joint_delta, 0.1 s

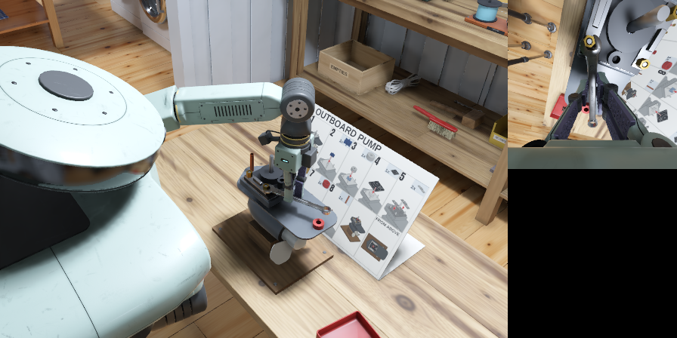R joints -79 111 70 117 62 97 -153, 601 99 254, 0 0 -100, 94 35 0, 14. Torso joints 617. Base. Camera 15 -513 1008, 48 61 -63, 79 -61 0

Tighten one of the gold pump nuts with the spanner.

R494488485514501511559486 B500500500
